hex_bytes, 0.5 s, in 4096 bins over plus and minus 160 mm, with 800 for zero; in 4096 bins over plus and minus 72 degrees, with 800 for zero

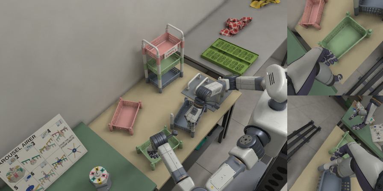R 177 1386 895, 0 100 0, -65 0 -76, 15, tips 15 31 124, 24 59 125, 6 63 125, -10 42 56, -22 42 51. L -27 1362 682, 21 91 -35, 48 -41 -78, 42, tips 15 -19 124, 21 -75 125, 4 -75 125, -12 -76 122, -27 -78 109. Base. Camera 1508, -7 77 64, 100 9 0

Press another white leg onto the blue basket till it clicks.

80F7FC8DF800800800FFF8328DE78F7EB7827C97F47957C98008008007FB80080E800800800800800800908800800800800800800800800800800800800800800800800800800
